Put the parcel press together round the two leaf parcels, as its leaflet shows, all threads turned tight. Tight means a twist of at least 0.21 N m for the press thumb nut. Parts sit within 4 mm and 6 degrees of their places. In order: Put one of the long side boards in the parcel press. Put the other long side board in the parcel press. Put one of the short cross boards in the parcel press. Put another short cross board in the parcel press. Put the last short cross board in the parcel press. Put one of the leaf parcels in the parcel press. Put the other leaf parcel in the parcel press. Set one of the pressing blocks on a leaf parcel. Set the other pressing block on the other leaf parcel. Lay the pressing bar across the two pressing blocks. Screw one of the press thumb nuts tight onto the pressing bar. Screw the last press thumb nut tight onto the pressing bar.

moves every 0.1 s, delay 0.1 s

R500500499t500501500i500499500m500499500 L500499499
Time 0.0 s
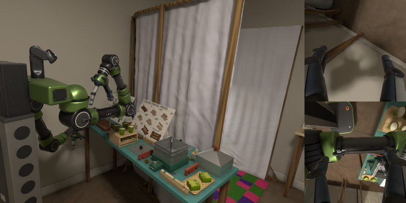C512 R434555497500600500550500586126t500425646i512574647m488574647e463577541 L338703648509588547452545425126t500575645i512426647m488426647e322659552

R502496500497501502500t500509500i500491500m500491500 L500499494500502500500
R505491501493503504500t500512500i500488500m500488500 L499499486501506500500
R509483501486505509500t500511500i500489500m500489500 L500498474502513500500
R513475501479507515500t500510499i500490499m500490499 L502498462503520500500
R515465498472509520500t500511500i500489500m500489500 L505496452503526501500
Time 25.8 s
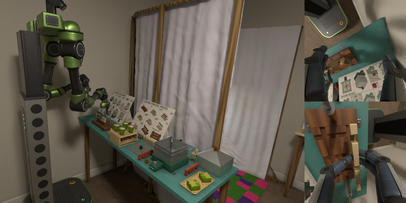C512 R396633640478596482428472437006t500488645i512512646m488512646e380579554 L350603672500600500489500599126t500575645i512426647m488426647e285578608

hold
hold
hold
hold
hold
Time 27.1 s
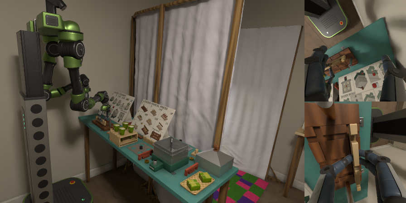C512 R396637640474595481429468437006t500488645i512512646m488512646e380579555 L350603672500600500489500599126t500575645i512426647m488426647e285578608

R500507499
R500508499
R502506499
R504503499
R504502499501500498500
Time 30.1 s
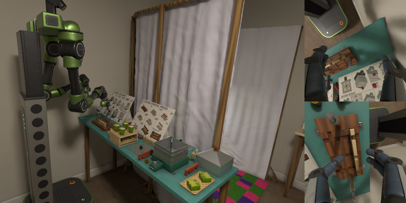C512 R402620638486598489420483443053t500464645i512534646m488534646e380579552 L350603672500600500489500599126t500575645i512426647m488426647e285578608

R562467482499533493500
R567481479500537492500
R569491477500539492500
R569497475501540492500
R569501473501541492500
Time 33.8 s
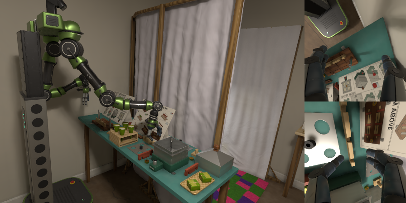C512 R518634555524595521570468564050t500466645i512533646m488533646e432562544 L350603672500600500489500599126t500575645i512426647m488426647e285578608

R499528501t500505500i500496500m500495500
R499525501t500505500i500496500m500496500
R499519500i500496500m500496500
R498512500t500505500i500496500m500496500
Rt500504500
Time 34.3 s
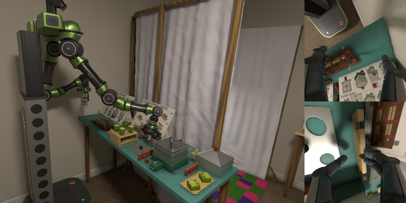C512 R518643555524595522569467564038t500473645i512528646m488528646e435560545 L350603672500600500489500599126t500575645i512426647m488426647e285577608

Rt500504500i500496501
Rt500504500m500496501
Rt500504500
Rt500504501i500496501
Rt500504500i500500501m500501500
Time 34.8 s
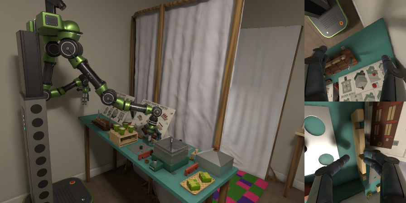C512 R518643556526594522569466564031t500479645i512528646m488527646e434560545 L350603672500600500489500599126t500575645i512426647m488426647e285578608

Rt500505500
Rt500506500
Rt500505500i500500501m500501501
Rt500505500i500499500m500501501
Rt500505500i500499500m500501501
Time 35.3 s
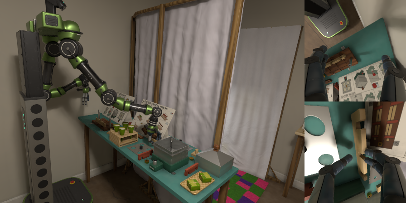C512 R518643556525594523569466564028t500486646i512532647m488531646e434560545 L350603672500600500489500599126t500575645i512426647m488426647e285578608

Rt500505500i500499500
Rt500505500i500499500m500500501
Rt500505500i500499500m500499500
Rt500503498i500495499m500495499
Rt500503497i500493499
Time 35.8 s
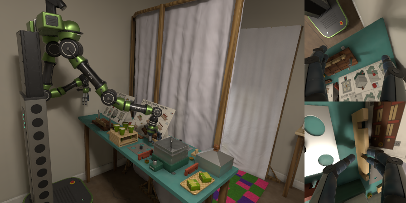C512 R518644556525594522569466564026t500493646i512536647m488536647e435560545 L350603672500600500489500599126t500575645i512426647m488426647e285578608

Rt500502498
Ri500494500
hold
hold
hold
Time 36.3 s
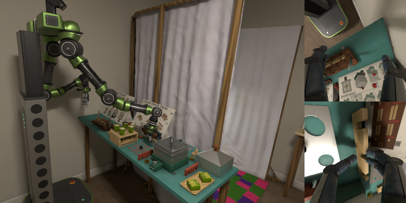C512 R518644556525594522569466564021t500496643i512534646m488534645e435560545 L350603672500600500489500599126t500575645i512426647m488426647e285578608

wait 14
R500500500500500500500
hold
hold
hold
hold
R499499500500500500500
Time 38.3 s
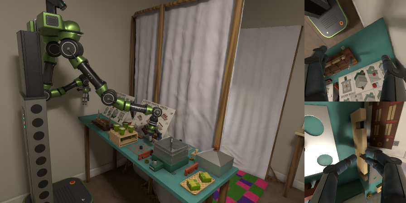C512 R519643556526594523569466564019t500496643i512532646m488531646e434560545 L350603672500600500489500599126t500575645i512426647m488426647e285578608

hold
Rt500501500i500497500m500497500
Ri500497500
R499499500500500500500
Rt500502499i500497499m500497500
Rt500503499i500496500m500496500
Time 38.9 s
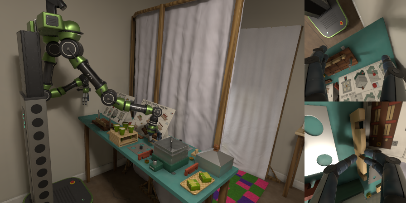C512 R519643556526594523569465564016t500496643i512529646m488529646e434561545 L350603672500600500489500599126t500575645i512426647m488426647e285578608

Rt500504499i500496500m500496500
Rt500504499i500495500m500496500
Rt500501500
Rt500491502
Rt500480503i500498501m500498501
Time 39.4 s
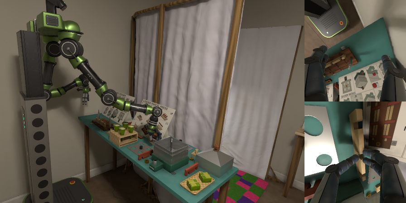C512 R519643556526594523569465564007t500500642i512525646m488525645e434561545 L350603672500600500489500599126t500575645i512426647m488426647e285578608

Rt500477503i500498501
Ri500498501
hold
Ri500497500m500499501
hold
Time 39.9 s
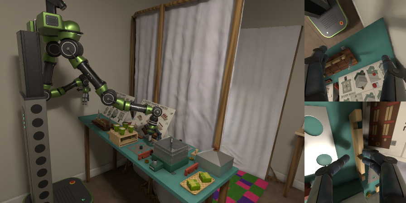C512 R519643556526594523568465564030t500477646i512524646m488524646e434561545 L350603672500600500489500599126t500575645i512426647m488426647e285578608

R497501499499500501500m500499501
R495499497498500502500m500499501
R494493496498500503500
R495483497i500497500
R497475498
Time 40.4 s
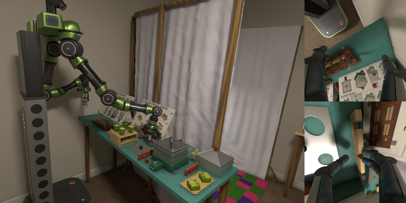C512 R518642555524594522569467564030t500476646i512523647m488523647e433561545 L350603672500600500489500599126t500575645i512426647m488426647e285578608

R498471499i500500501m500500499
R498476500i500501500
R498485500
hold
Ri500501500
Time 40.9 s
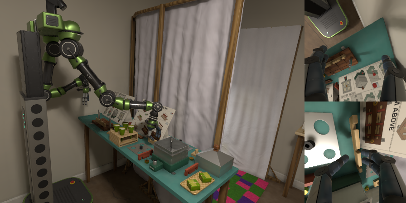C512 R518633555524595522569468564029t500476646i512522647m488523647e432562544 L350603672500600500489500599126t500575645i512426647m488426647e285578608

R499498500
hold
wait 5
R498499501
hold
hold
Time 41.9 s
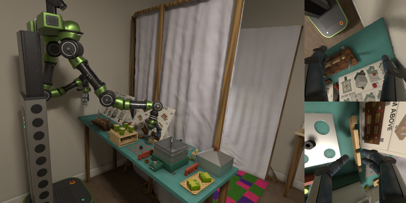C512 R518633555524595522569468564030t500476646i512523647m488523646e432563544 L350603672500600500489500599126t500575645i512426647m488426647e285578608

hold
hold
R498494507503499497500t500493500i500508500m500507500 L502489502501500499500t500492500i500508500m500508500
R496490514507498493500t500488500i500512500m500512500 L506478505t500488500i500512500m500512500
R494488523510498490500i500511500 L510466509502500498500t500488500i500511500m500511500
R492490526512498488500 L512460511502500498500t500489500i500511500m500511500
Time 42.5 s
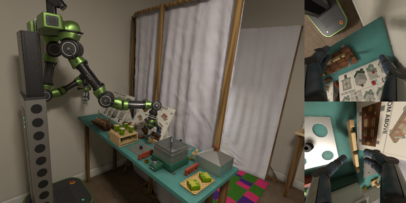C512 R517631559529592527566460563048t500467646i512532647m488532647e427565544 L352597673501600501489499599110t500564646i512437647m488437647e289578611

R494499521510498490500 L511461511502500498500t500489500i500511500m500511500
R496509513 L509468509502500498500t500489500i500511500m500511500
R498511506 L505480505t500489500i500511500m500511500
R498508502 L502490502t500489500i500511500m500511500
Lt500489500i500511500m500511500
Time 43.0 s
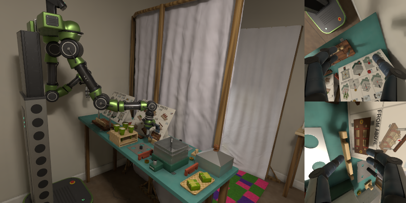C512 R516632565536586535561450561053t500464646i512534647m488535647e422569544 L356586676504600504489497599079t500549646i512452647m488452647e297580616

Lt500489500i500511500m500511500
Lt500489500i500512500m500512500
Lt500497500i500502500m500502500
Lt500489498i500509499m500509499
Lt500499500i500501500m500501500
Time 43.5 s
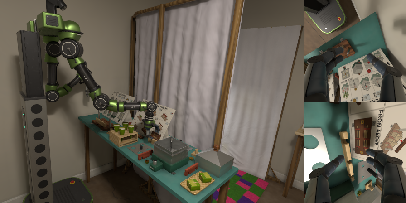C512 R516633565536586535561450561053t500464646i512534647m488535647e421569544 L356586676504600504489497599055t500536646i512464647m488464647e297580617

Lt500490498i500508499m500508499
Lt500500501i500502500m500502500
Lt500493499i500506499m500506499
Lt500503500i500499500m500499500
R499504499t500505500i500495500m500495500 Lt500502500
R499512499
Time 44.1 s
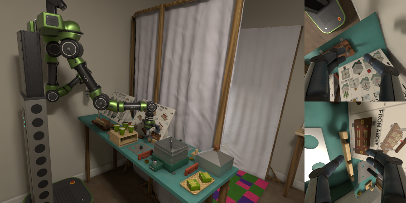C512 R516633565536586535561450561053t500464646i512534647m488535647e421569544 L356586676504600504489497599042t500530645i512470646m488470646e297580617

R499521499t500505500i500495500m500495500
R499526499t500505500i500495500m500495500
R499526500t500505500i500495500m500495500
R498523500t500505500i500495500m500495500
R498516500t500505500i500495500m500495500
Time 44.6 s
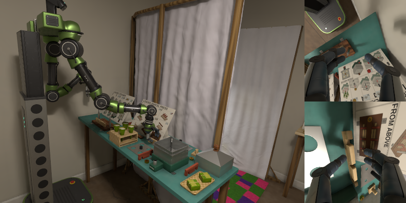C512 R516642565536586536561450561038t500472646i512527647m488527647e423568544 L356586676504600504489497599046t500532645i512469646m488469646e297580617

Rt500505500i500495500m500495500
R499503500t500505500i500495500m500495500
Rt500505500i500495500m500495500
Rt500505500i500495500m500495500
Rt500505500i500495500m500495500
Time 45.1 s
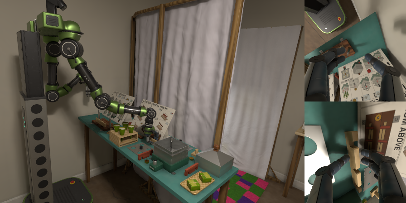C512 R516645565536586535561450561024t500479646i512520647m488520647e423568544 L356586676504600504489497599046t500532645i512469646m488469646e297580617

Rt500505500i500495500m500495500
Rt500505500i500495500m500495500
Rt500505500i500495500m500495500
Rt500501500i500494500m500495500
Ri500499500m500495500
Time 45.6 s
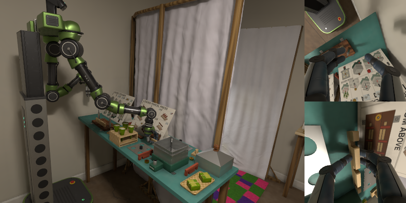C512 R516645565536586535561450561012t500485646i512514647m488514647e423568544 L356586676504600504489497599046t500532645i512469646m488469646e297580617

Rt500506497i500496498m500497498
Rt500516493i500490495m500492496
Rt500523488i500484492m500486493
Rt500523488i500483492m500484493
hold
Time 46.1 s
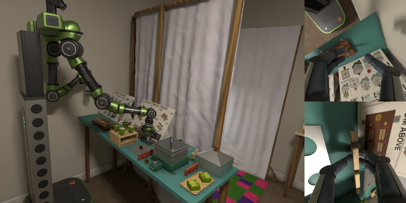C512 R516645565536586535561450561007t500488644i512512646m488512646e423568544 L356586676504600504489497599046t500532645i512469646m488469646e297580617

Rt500521490
hold
R499491500
R499478500500500499500
R498460500500500497500
R497444500501499492500
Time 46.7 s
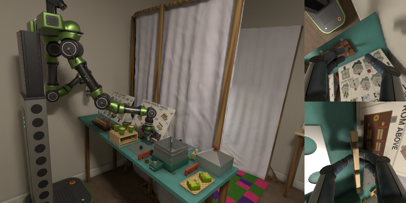C512 R516642565536586535561449561006t500488644i512512646m488512646e422569544 L356586676504600504489497599046t500532645i512469646m488469646e297580617

R493432503500497488500
R487424508498493485500
R477426515494487484500
R467433524488480486500
R458448531483473488500
